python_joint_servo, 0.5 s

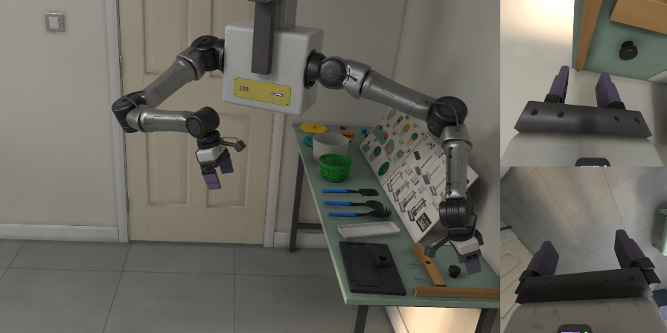R joints 65 20 -73 104 -103 85 -16, 454 29 263, -8 32 -94, 99 9 -5, 94. L joints 16 81 -48 75 63 -65 118, 318 747 109, -15 39 -91, -91 -41 -2, 46. Torso joints 437. Base. Camera 1691 609 932, -84 -33 -42, -39 92 6
right.servo_j([1.129, 0.347, -1.277, 1.809, -1.804, 1.485, -0.281])
right.gripper.move(0.094)
left.servo_j([0.276, 1.421, -0.842, 1.312, 1.092, -1.130, 2.062])
left.gripper.move(0.046)
torso.move(0.437)
base.move(0.000, 0.000, 0.000)

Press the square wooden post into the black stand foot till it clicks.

left.servo_j([0.304, 1.325, -0.837, 1.143, 1.057, -1.122, 1.966])
